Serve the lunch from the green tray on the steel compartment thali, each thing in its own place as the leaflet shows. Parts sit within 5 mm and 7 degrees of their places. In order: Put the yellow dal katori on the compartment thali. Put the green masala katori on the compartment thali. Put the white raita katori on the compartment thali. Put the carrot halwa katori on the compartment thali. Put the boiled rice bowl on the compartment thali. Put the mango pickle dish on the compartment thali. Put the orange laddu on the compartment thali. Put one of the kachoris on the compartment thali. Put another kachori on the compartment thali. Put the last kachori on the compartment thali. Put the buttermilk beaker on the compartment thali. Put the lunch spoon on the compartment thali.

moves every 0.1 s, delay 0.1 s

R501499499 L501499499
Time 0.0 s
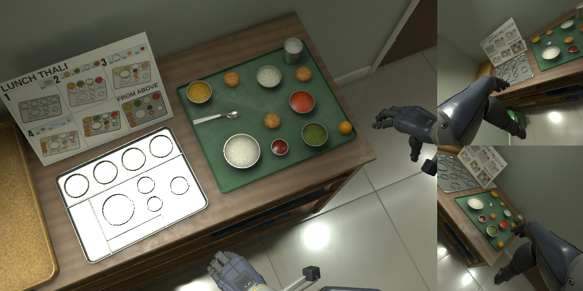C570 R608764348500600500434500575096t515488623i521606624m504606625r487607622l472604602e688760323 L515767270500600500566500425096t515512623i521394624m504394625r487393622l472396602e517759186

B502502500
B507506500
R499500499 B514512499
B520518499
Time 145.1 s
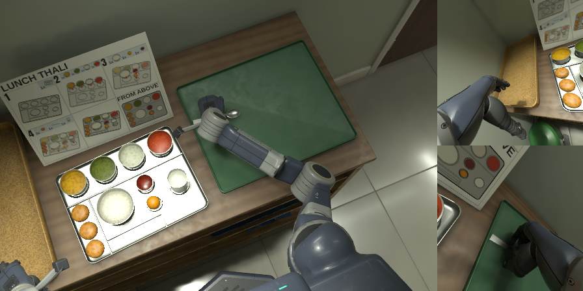C570 R496840395514599503477500597002t517534606i518560608m506543574r490540566l478539560e564799330 L391792270500600500580500440096t515512623i521394624m504394625r487393622l472396602e412787190

Rt500502500i501494500
Rt500503500i500495499
Rt500500499i500498499
Rt501503497i501497497m500500498r500500498l500500498
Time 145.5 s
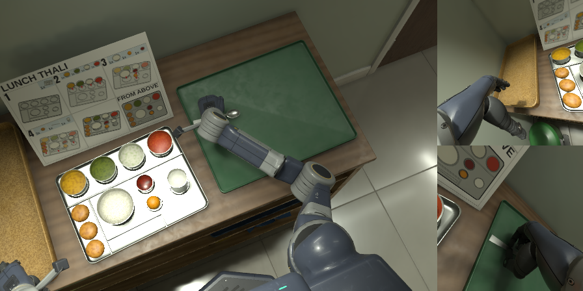C570 R496840395514599503477500597000t517534607i519555609m506543574r490540566l478539560e564799330 L391792270500600500580500440096t515512623i521394624m504394625r487393622l472396602e412787190

Rt501506496i501495496m500500497r500500497l501500497
Rm500500497
Rt501507497i501493497m500500497r500500497l501501497
R500498499m500500497r500500497
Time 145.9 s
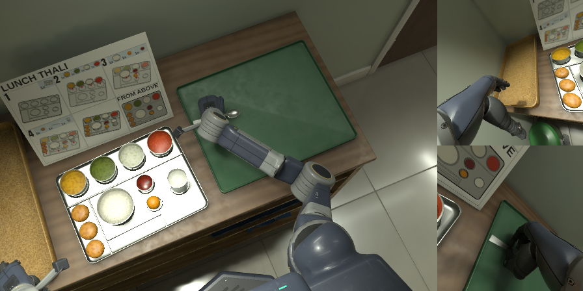C570 R496840395514599503477500597000t517534606i519555608m506543571r490540563l479539557e564799330 L391792270500600500580500440096t515512623i521394624m504394625r487393622l472396602e412787190

R500495499m500500497l500500498
R501488500m500500497r500500497l500500498
R501479500e501492508
R500471499m500500497r500501497l500501498e501488510
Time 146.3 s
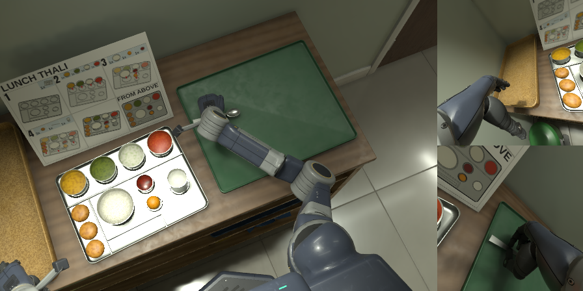C570 R496837395514599503477500597000t517534607i519554609m507544567r490540560l479540554e564799331 L391792270500600500580500440096t515512623i521394624m504394625r487393622l472396602e412787190

R500466498e499487511
R499461497m500500497r500501498l500501498e497486512
R498460494500499500500e496486512
R496470490500495500500e499490508
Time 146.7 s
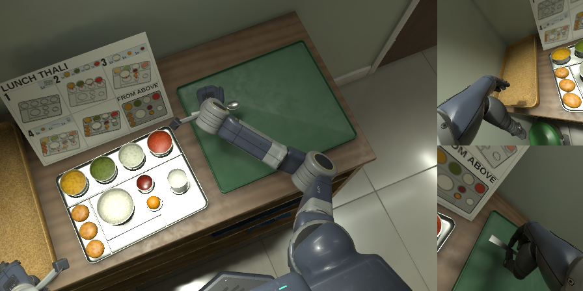C570 R495821394514599503477500597000t517534607i519554609m507544564r490541558l478541552e564793336 L391792270500600500580500440096t515512623i521394624m504394625r487393622l472396602e412787190

R495482487499490500500m500501499r500501499l500501499
R496490487499486501500
R496495488500483501500
R495498487500482501500r499501499
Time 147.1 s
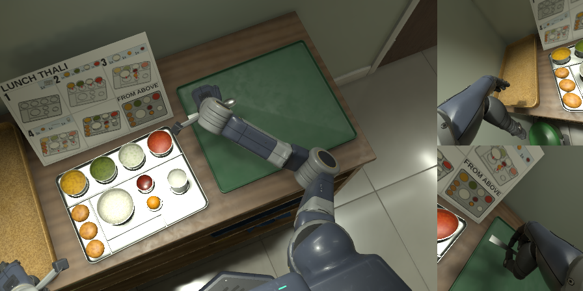C570 R493814389512599505460500592000t517534607i519554609m507544563r490542556l478542551e566791337 L391792270500600500580500440096t515512623i521394624m504394625r487393622l472396602e412787190

R494499485500482500500
R493499484500482500500
R492499483499482501500e508500498
R492500482499482501500e508499498
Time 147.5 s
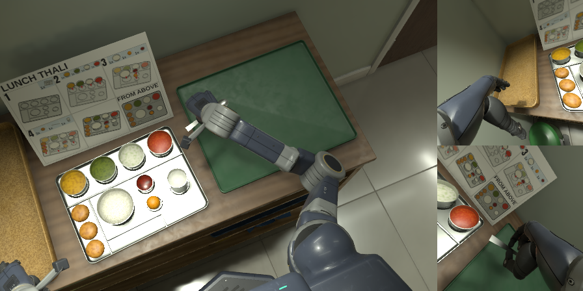C570 R489813383510599508436500577000t517534607i519554609m507545563r490543556l478542551e569793335 L391792270500600500580500440096t515512623i521394624m504394625r487393622l472396602e412787190

R493500482500482501500
R493500482500481501500
R493500482499481501500
R492500483499482501500
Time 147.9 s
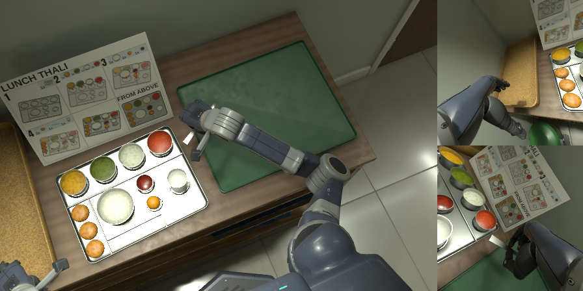C570 R486814376506599510419499559000t517534607i519554609m507545563r490543556l478542551e573793334 L391792270500600500580500440096t515512623i521394624m504394625r487393622l472396602e412787190

R492500483500482501500
R493500483500482500500
R493499483499482500500
R493499483499482501500
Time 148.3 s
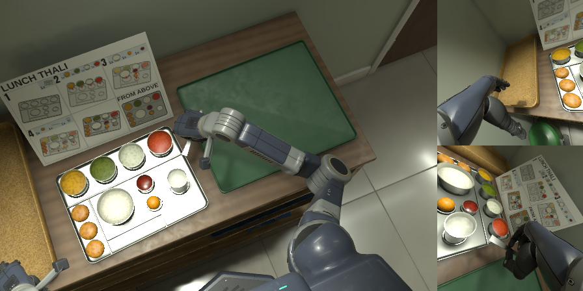C570 R481814368503599511405499531000t517534607i519554609m507545563r490543556l478542551e573793333 L391792270500600500580500440096t515512623i521394624m504394625r487393622l472396602e412787190

R493499482500482501500e499497504
R492500482500482501500e498496505
R492500483499482501500
R493500483499482501500
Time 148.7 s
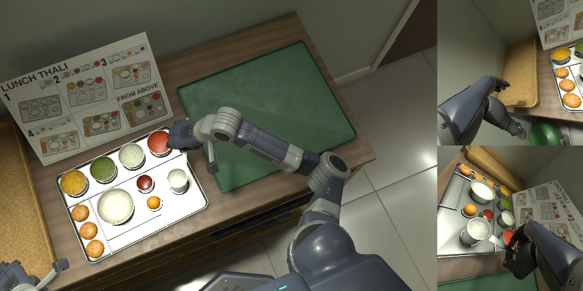C570 R477814360498599511400498503000t517534607i519554609m507545563r490543556l478542551e573792335 L391792270500600500580500440096t515512623i521394624m504394625r487393622l472396602e412787190

R493500483500482500500
R493500483500482500500
R492499482499482501500
R492499483499482501500
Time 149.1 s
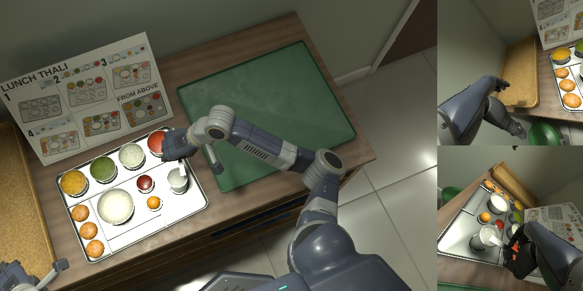C570 R474814353495599509403497475000t517534607i519554609m507545563r490543556l478542551e570791336 L391792270500600500580500440096t515512623i521394624m504394625r487393622l472396602e412787190

R493500483499482500500
R493500483499482500500
R492500483500482500500e486491508
R492500483500482500500
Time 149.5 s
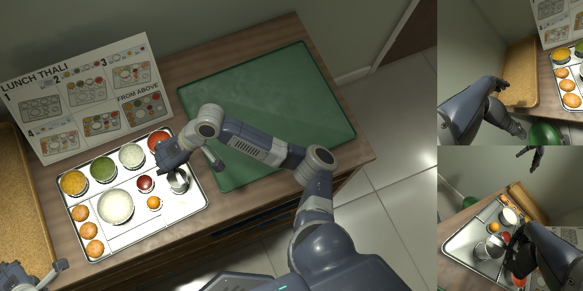C570 R469814346492599506414496449000t517534607i519554609m507545563r490543556l478542551e565790339 L391792270500600500580500440096t515512623i521394624m504394625r487393622l472396602e412787190

R493499483499482500500
R493499483499482500500
R492500483499482500500
R492500483499482499500
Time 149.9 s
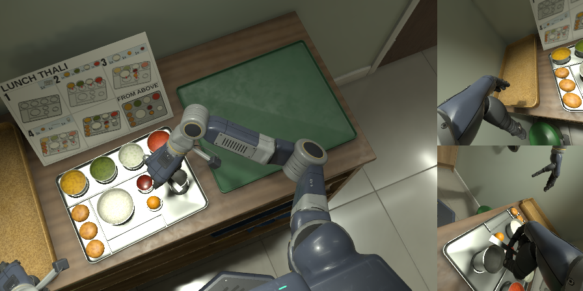C570 R466814338491600503432496427000t517534607i519554609m507545563r490543556l478542551e558787341 L391792270500600500580500440096t515512623i521394624m504394625r487393622l472396602e412787190

R492500483500482499500
R492500483500482500500
R493499483499482500500
R493499483499482500500e477490502
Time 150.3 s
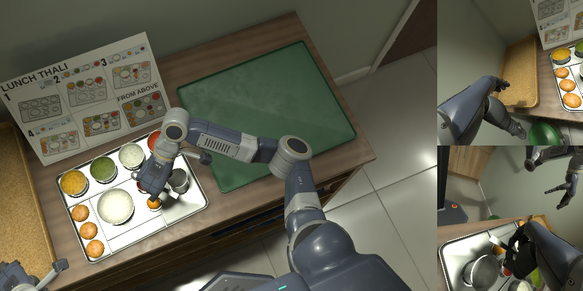C570 R461814331491600500455496411000t517534607i519554609m507545563r490543556l478542551e548784343 L391792270500600500580500440096t515512623i521394624m504394625r487393622l472396602e412787190

R492500483500482500500
R492500483500482500500
R492499483499482500500
R492499483499482500500
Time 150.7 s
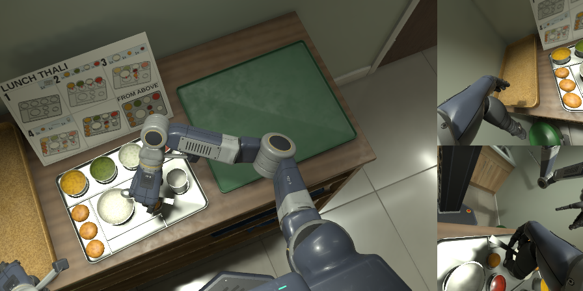C570 R458815324492600497478496403000t517534607i519554609m507545563r490543556l478542551e538780343 L391792270500600500580500440096t515512623i521394624m504394625r487393622l472396602e412787190

R493500483500482500500
R493500484500482499500
R493500485499482499500
R494501487499482500500e475489493
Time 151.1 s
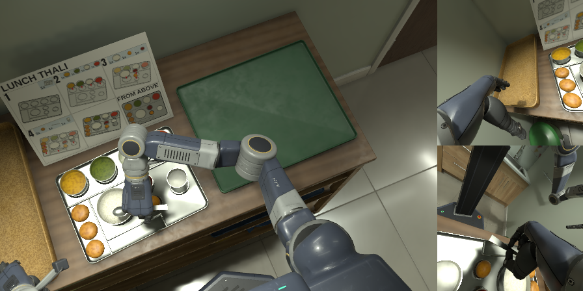C570 R454815316495600494510494401000t517534607i519554609m507545563r490543556l478542551e526777341 L391792270500600500580500440096t515512623i521394624m504394625r487393622l472396602e412787190

R496502489500483500500
R498500494500490500500
R501499498500497500500
R502499500
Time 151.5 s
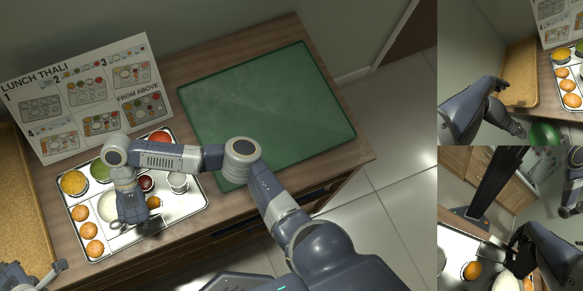C570 R451815312496600492529493405000t517534607i519554609m507545563r490543556l478542551e517773338 L391792269500600500580500440096t515512623i521394624m504394625r487393622l472396602e412787190

hold
R501500500500499500500
R500501497500492500500
R498503494500487500500
